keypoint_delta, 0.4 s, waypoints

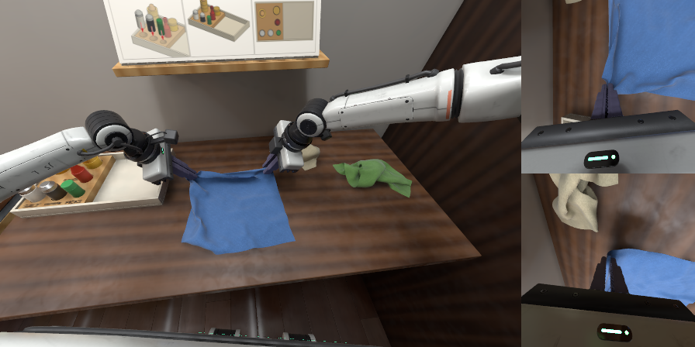R 22 447 415, -34 90 28, 10 34 -94, 10. L -217 447 388, 27 90 35, 27 28 -92, 2. Base. Head 3 49. Camera 1304, 0 75 66, 100 0 0

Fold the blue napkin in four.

R499517506500498505499497514 L499517506498496512500497504 B500500500 E500499
